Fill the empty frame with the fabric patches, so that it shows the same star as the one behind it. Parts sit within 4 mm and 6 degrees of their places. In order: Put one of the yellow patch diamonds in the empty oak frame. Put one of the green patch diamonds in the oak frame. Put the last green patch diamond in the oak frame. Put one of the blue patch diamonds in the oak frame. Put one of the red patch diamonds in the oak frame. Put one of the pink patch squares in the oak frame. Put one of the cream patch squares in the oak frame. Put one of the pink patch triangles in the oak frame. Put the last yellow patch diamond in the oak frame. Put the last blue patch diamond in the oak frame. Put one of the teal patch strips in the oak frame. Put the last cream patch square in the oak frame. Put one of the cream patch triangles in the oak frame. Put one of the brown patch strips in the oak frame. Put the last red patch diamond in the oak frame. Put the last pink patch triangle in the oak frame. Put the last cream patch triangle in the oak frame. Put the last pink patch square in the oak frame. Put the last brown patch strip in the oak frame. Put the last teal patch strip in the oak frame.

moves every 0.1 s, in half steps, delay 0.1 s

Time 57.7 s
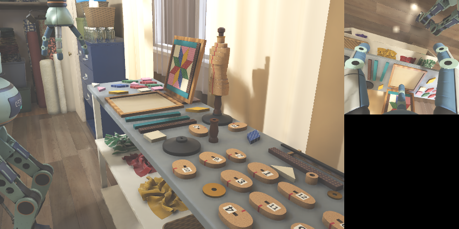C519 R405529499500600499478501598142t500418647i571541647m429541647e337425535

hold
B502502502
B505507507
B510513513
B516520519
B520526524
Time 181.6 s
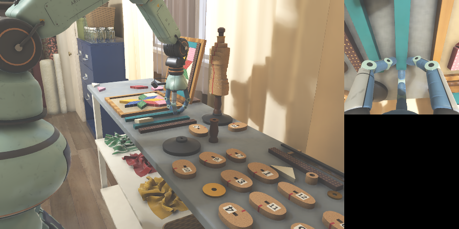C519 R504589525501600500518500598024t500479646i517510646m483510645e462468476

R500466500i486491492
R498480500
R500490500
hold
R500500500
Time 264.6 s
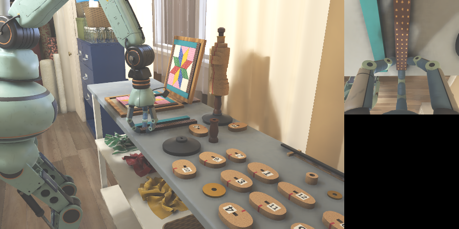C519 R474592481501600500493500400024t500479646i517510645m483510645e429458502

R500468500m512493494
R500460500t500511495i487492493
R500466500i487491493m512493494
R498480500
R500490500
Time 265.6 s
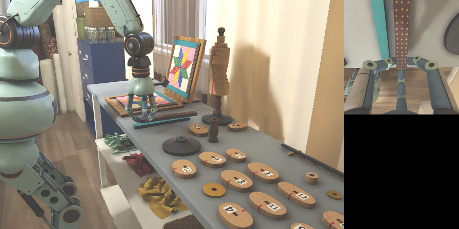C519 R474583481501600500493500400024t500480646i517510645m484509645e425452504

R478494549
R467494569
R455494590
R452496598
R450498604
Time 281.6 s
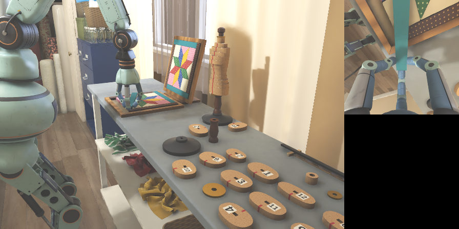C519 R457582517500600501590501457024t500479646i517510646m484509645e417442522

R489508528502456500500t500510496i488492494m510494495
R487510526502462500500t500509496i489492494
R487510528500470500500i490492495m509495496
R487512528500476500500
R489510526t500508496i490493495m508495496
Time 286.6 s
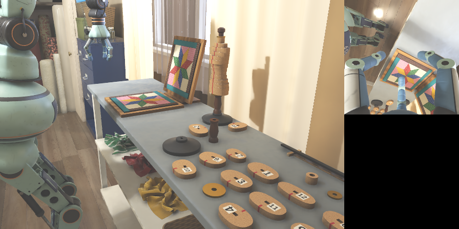C519 R415545591500600500590500544080t500452646i541524646m459524646e377424540

hold
hold
hold
hold
hold
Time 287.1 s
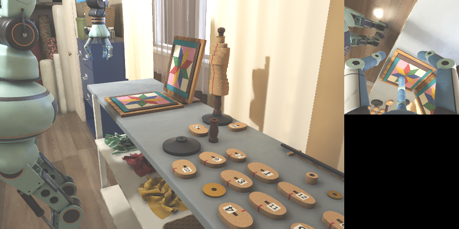C519 R415545591500600500590500544080t500452646i541524646m459524646e377424540

hold
hold
hold
hold
hold
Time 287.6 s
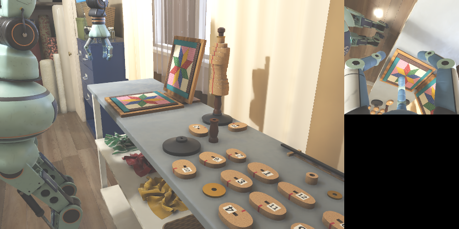C519 R415545591500600500590500544080t500452646i541524646m459524646e377424540

done
